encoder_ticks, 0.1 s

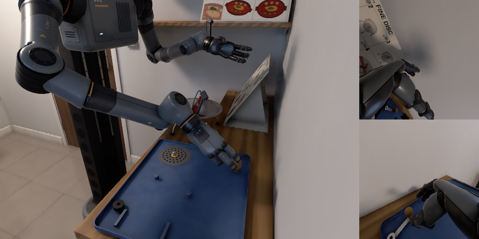R joints 40 44 -76 84 -5 -44 148, 665 -120 82, 41 50 -76, 76 -64 -1, 52, tips 17 13 124, 27 81 125, 6 81 125, -13 40 67. L joints -13 32 -14 131 9 -25 135, 552 180 354, 58 -79 17, -77 -48 42, 96, tips 17 13 122, 29 -106 123, 6 -107 125, -18 -107 121. Torso joints 822. Base. Camera 810 -637 467, -47 76 -45, 85 52 -1
2506,2550,1186,3004,1987,1545,3738,52,17,13,124,27,81,125,6,81,125,-13,40,67,1904,2410,1884,3539,2152,1765,3578,96,17,13,122,29,-106,123,6,-107,125,-18,-107,121,822,0,0,2048

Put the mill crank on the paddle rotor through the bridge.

2510,2541,1181,2991,1984,1548,3743,51,17,13,124,27,81,125,6,82,124,-13,40,67,1904,2410,1884,3538,2152,1767,3578,96,17,13,122,29,-106,123,6,-107,125,-18,-107,121,822,0,0,2048
